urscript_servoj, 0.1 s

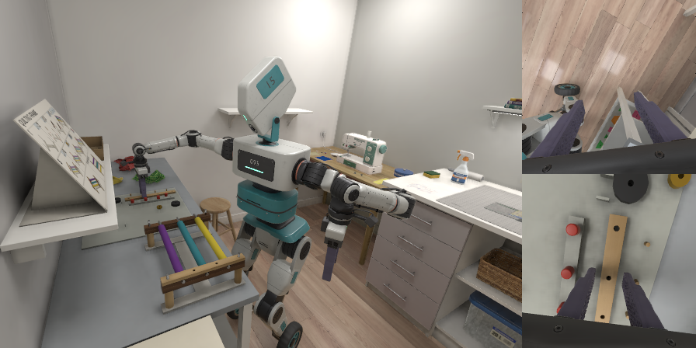R joints 100 96 -109 76 -89 82 -2, 309 -673 35, 0 0 -100, -31 -95 0, 44. L joints 123 97 -103 120 -83 109 -51, 301 451 173, 0 0 -100, 97 26 0, 80. Torso joints 322. Base. Camera 965 675 709, -74 -58 -35, -63 77 7
servoj([1.7462, 1.6758, -1.8941, 1.3215, -1.5526, 1.4227, -0.0374]) # right
rq_move(167) # right
servoj([2.1514, 1.6980, -1.8030, 2.0998, -1.4523, 1.9044, -0.8817]) # left
rq_move(95) # left
set_torso([0.322])
set_base([0.000, 0.000, 0.0000])

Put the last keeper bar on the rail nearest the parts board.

servoj([1.7257, 1.6698, -1.9146, 1.3151, -1.5386, 1.3821, -0.0398]) # right
set_base([0.000, 0.000, 0.0002])
